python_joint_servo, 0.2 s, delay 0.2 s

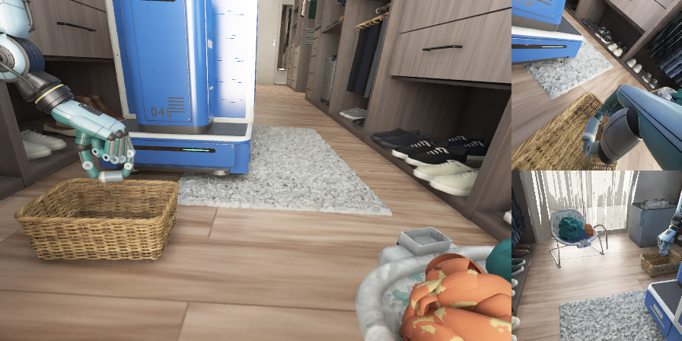R joints 16 69 32 80 -124 -36 0, 674 -35 178, 0 1 -100, -31 95 1, 29, tips 18 23 148, 18 85 149, 7 54 75, -12 51 67, -26 49 61. Camera 1216 293 421, -93 1 -38, -2 100 6
arm.servo_j([0.279, 1.207, 0.554, 1.389, -2.162, -0.625, -0.008])
arm.gripper.move(0.029)
arm.move_thumb(0.018, 0.023, 0.148)
arm.move_index(0.018, 0.085, 0.149)
arm.move_middle(0.007, 0.054, 0.075)
arm.move_ring(-0.012, 0.051, 0.067)
arm.move_little(-0.026, 0.049, 0.061)

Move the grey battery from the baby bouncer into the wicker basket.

arm.servo_j([0.281, 1.245, 0.548, 1.358, -2.167, -0.616, -0.005])
arm.gripper.move(0.014)
arm.move_thumb(0.019, 0.043, 0.144)
arm.move_index(0.020, 0.065, 0.144)
arm.move_ring(-0.012, 0.050, 0.067)
arm.move_little(-0.026, 0.049, 0.060)
